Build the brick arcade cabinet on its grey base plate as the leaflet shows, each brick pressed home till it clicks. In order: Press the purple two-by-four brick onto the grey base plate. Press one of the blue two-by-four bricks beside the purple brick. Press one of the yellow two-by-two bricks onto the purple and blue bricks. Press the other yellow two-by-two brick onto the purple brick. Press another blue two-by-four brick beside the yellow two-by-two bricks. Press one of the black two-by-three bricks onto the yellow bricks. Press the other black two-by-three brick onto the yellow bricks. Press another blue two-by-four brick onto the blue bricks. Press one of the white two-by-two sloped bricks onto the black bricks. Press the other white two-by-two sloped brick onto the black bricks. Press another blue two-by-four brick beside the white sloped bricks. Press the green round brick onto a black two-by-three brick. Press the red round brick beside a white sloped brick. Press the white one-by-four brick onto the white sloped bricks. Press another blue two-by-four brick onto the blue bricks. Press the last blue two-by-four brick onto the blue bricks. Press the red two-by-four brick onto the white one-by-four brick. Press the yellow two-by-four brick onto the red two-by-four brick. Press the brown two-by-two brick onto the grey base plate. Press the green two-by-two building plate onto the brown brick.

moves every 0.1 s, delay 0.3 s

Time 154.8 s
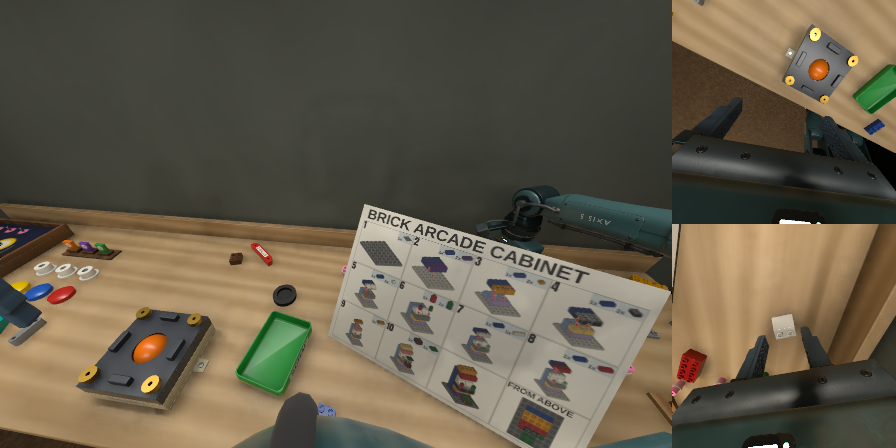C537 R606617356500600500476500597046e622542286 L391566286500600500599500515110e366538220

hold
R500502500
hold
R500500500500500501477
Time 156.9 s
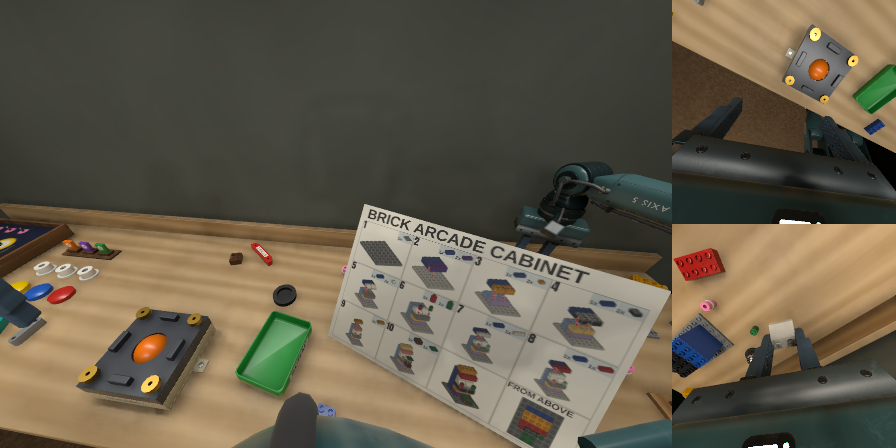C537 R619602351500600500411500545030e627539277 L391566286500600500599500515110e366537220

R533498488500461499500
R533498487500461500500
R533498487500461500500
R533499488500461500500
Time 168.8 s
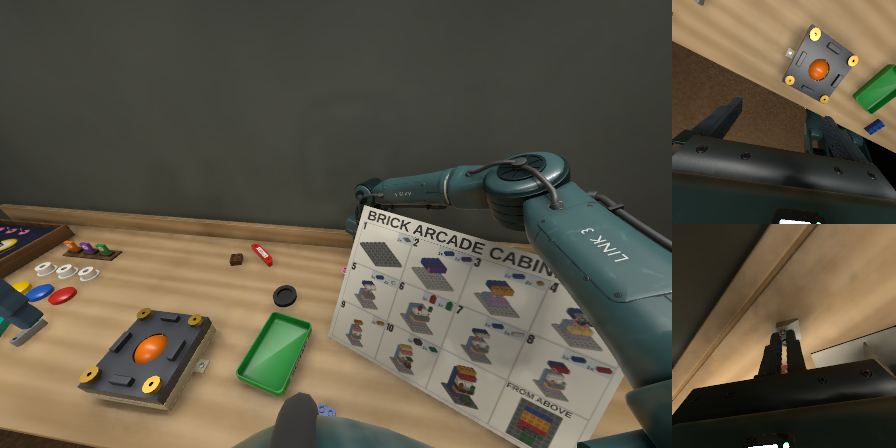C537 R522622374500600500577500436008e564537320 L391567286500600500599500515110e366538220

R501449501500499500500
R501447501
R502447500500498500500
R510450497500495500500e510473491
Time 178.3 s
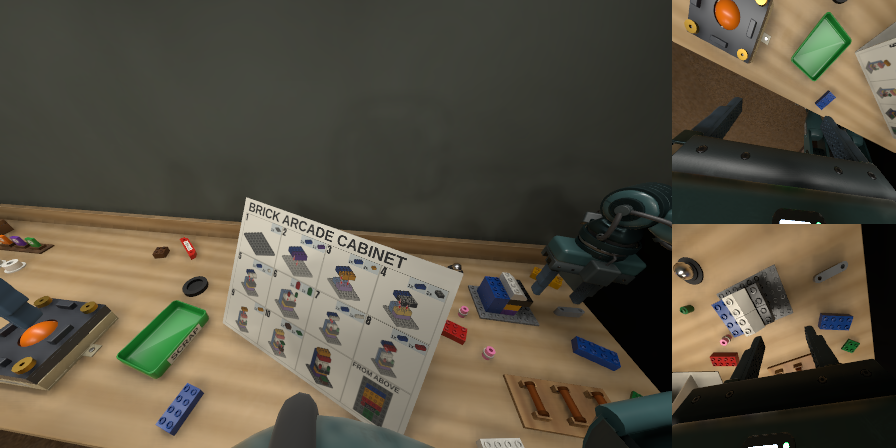C537 R615601323500600501594501466061e634546252 L391567286500600500599500515110e366538220

R528529480500514500500
R518531487500512500500
R509527494500509500500
R503516498500505500500
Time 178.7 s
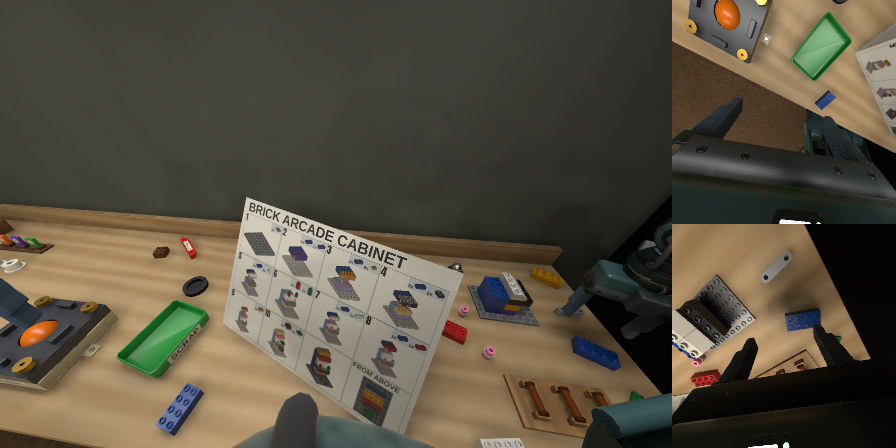C537 R630608312500600500584500446078e634553239 L391567286500600500599500515110e366538220

R501506499
hold
hold
R502507496500495500497
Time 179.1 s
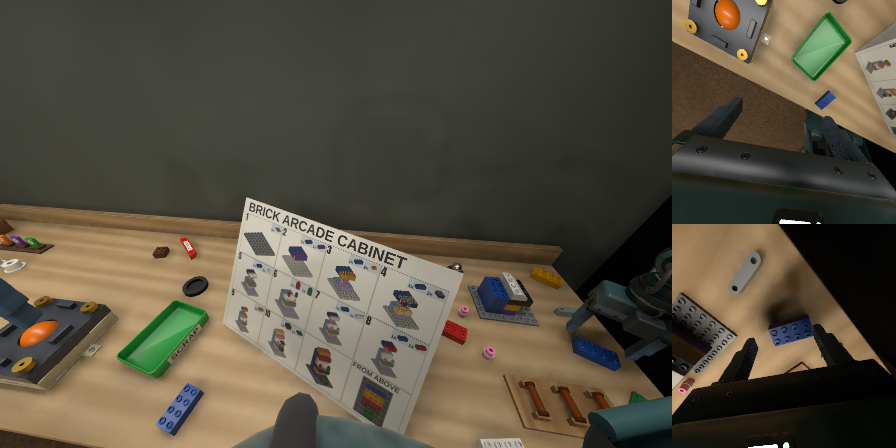C537 R634618309500600500578500437078e633553235 L391567286500600500599500515110e366538220

R504514492500490500500
R504517493
R501515497500497500500
R500510499e500502501
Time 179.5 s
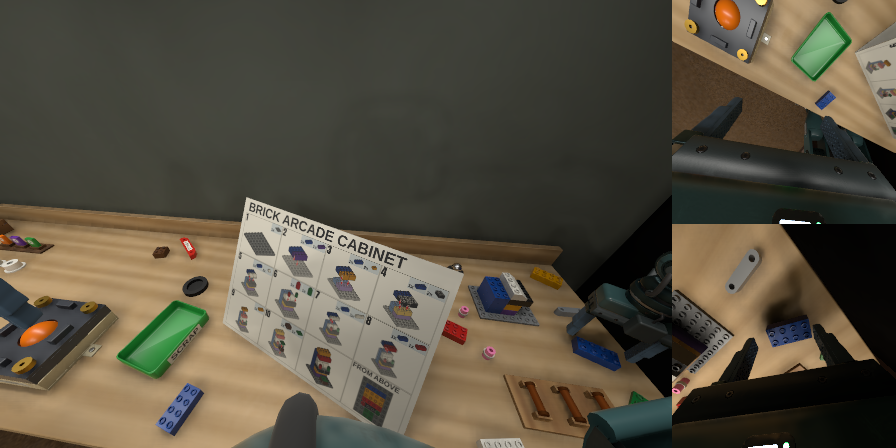C537 R635620308500600500581500441075e633553235 L391567286500600500599500515110e366538220

Re499505499
hold
R500499500500500500477
R500500500
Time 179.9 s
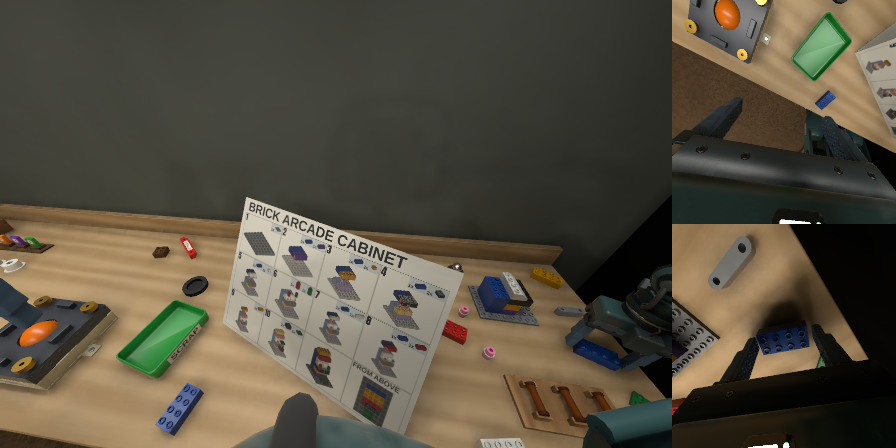C537 R635625307500600500584500445075e633553234 L391566286500600500599500515110e366538220

hold
hold
hold
hold
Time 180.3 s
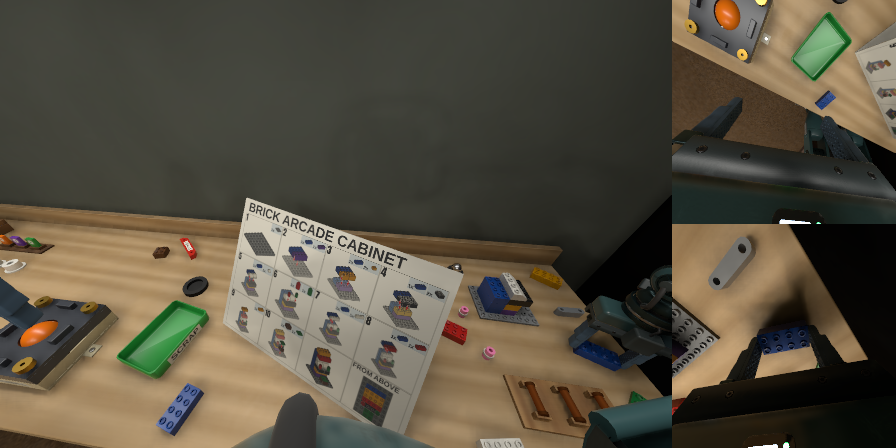C537 R635625307500600500584500445063e633555234 L391567286500600500599500515110e366538220

R499484500500503500500
R498467501500507500500
R492456505500515500500
R485455512500523500500e502497510
R476461520500527500500e503494522
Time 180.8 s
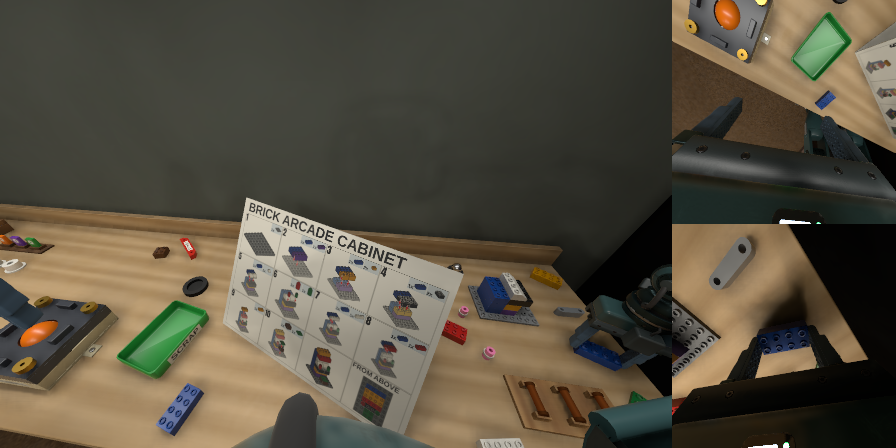C537 R635623307500600500583500444062e633554233 L391567286500600500599500515110e366538220

R467470526500528500500e504488529
R462480530500528500500e503482535
R459487532500529500500e501480539
R458490534500529500500e497478542
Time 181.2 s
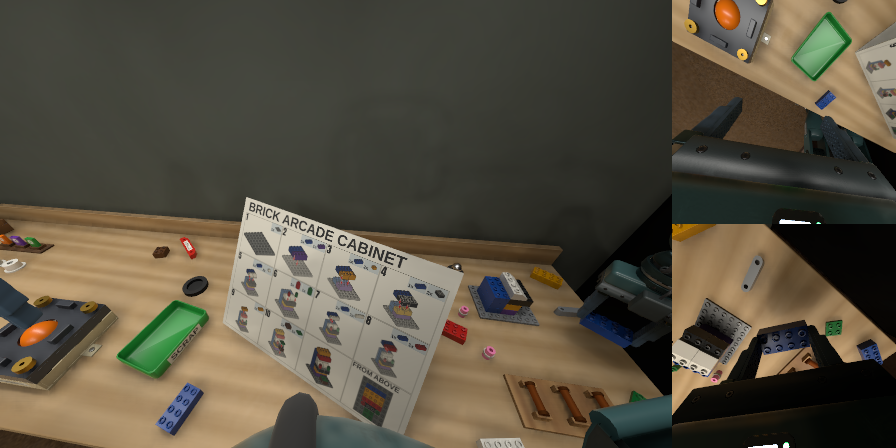C537 R629604312500600500563500422062e634553237 L391567286500600500599500515110e366538220

R458493533500529501500
R459495533501528501500
R461500531501527500500
R472510522500520500500
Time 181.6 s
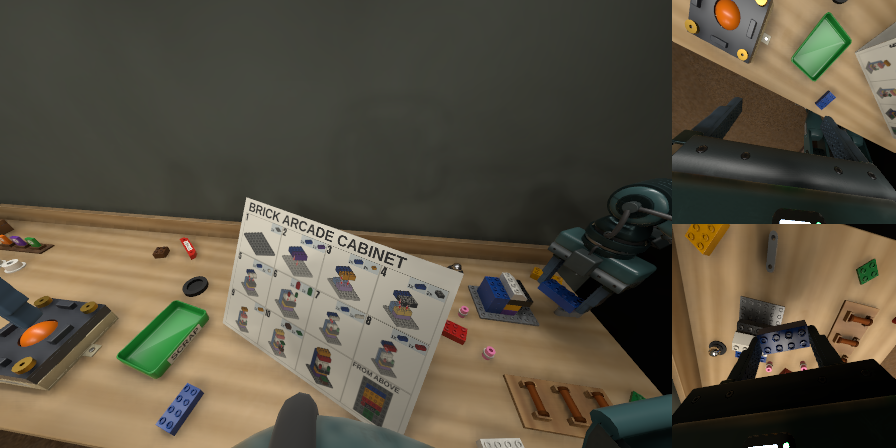C537 R612598325501600500526499404062e634544254 L391567286500600500599500515110e366538220

R484517512500512501500
R494514505501506501500
hold
hold
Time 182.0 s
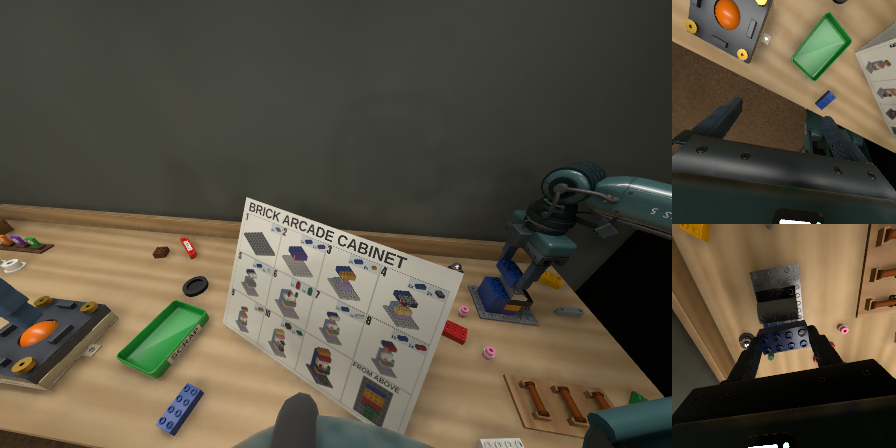C537 R597598337501600500490500400062e629537271 L391567286500600500599500515110e366538220

hold
R502505499500499500500
R503510499
R504512500
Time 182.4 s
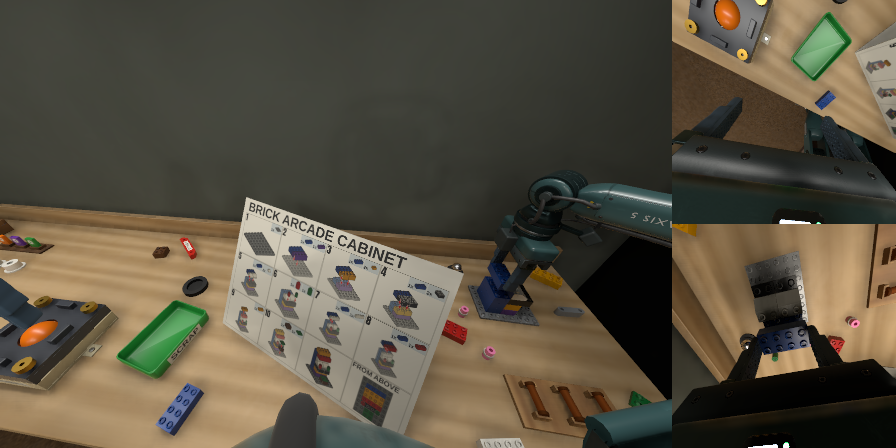C537 R595602339500600500485500401062e628537272 L391567286500600500599500515110e366538220

R503510501
R501508500
R500507500
R500509500
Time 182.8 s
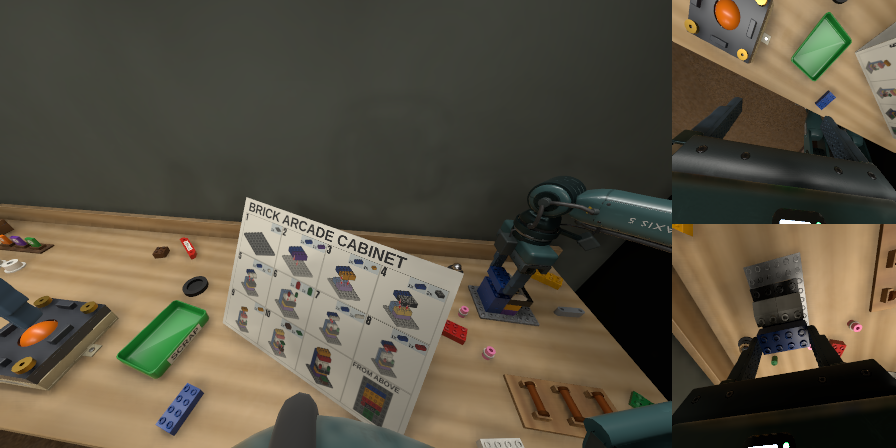C537 R596605339500600500486500401062e629537272 L391567286500600500599500515110e366538220

R500511500e498497503
R500514500
R500516500
R500515499
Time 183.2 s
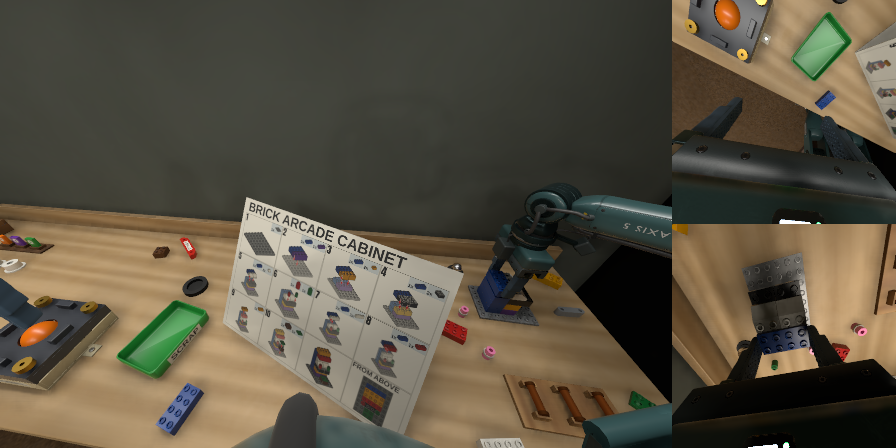C537 R596608339500600500486500401062e628538273 L391567286500600500599500515110e366538220

R500513499
R501508499
R500502499
R500501500
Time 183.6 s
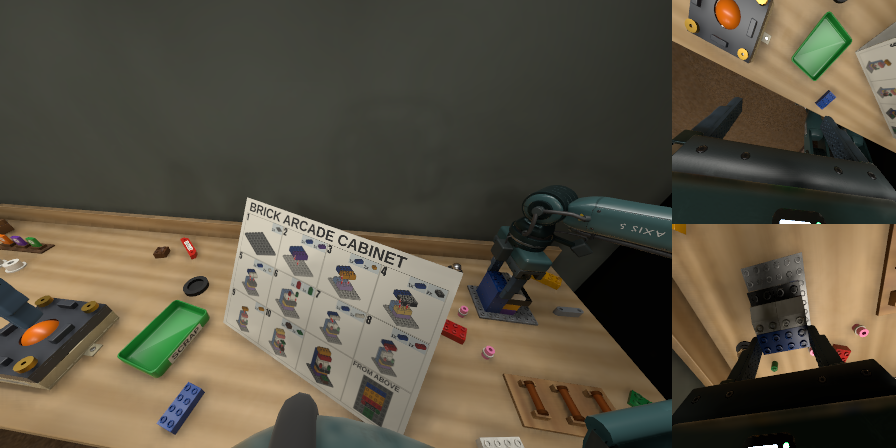C536 R597609339501600500486501401062e628537274 L391567286500600500599500515110e367538221

hold
hold
hold
R500500500500500500510
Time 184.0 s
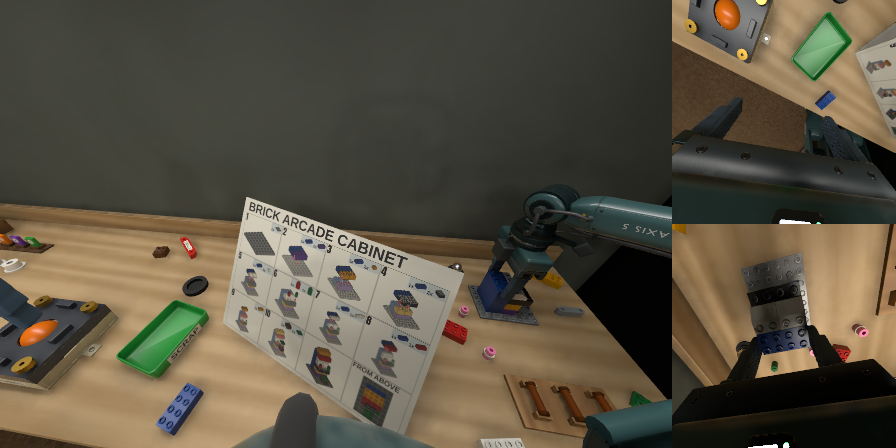C537 R596608338501600500486500401062e628537273 L391566286500600500599500515110e366538220

R500500500500500500509
hold
hold
hold
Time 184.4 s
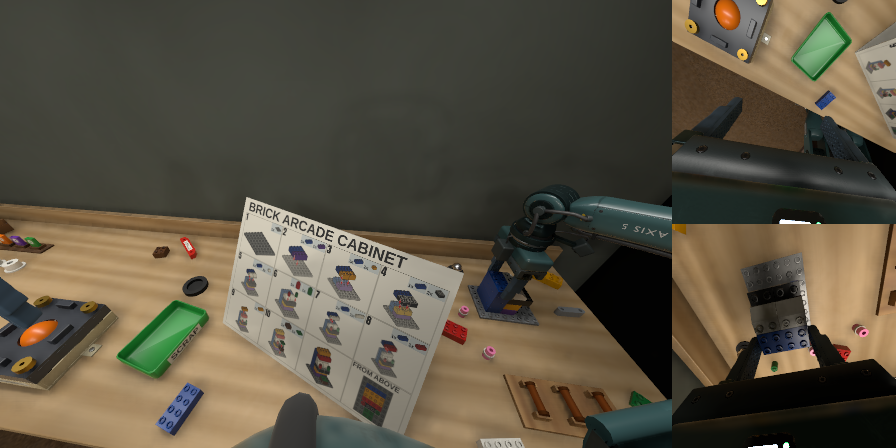C537 R596608339501600500486500401069e628537273 L391566286500600500599500515110e366538220

hold
R499486500500500500496
R496474502500500500478
R483477511
R468489520500500500473
R461504525
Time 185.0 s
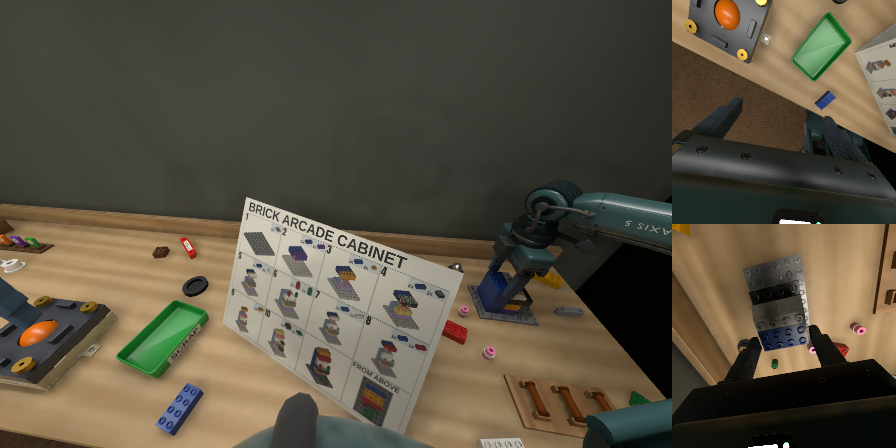C537 R596605339500600500486501401063e628537273 L391566286500600500599500515110e366538220

R462515524499501500489
R467525520
R474532516e479502528
R485533510
